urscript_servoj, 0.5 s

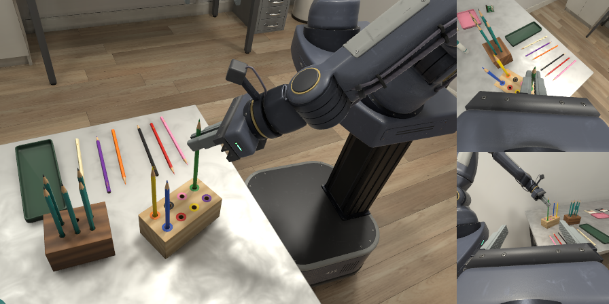R joints 23 34 1 107 62 81 34, 437 -126 256, 8 99 -7, 100 -8 2, 110. L joints 22 28 3 102 54 26 74, 573 263 186, 61 -43 -66, -58 -82 0, 6. Torso joints 538. Camera 711 698 628, -29 -64 -71, -94 31 11
servoj([0.3993, 0.5976, 0.0222, 1.8731, 1.0796, 1.4062, 0.5994]) # right
rq_move(0) # right
servoj([0.3801, 0.4886, 0.0510, 1.7840, 0.9386, 0.4530, 1.2854]) # left
rq_move(242) # left
set_torso([0.538])

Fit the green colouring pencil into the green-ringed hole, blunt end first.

servoj([0.4112, 0.5184, 0.0788, 1.7888, 0.9744, 0.4303, 1.2277]) # left
rq_move(255) # left
